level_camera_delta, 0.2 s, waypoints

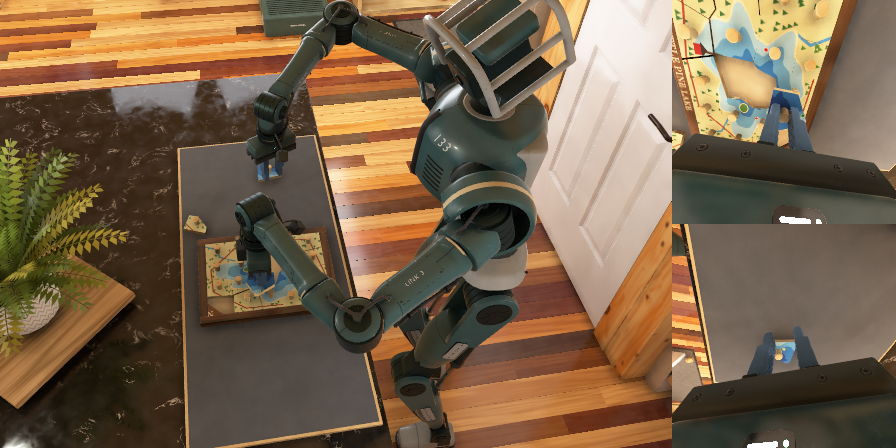R -131 1160 1174, -3 100 2, -83 -2 -56, 27. L -133 1154 848, 0 100 -1, 11 -1 -99, 13. Base. Camera 1236, 2 75 66, 100 -2 0

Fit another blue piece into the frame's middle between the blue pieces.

R491503538499513498500 L501504532501527500487 B500500500
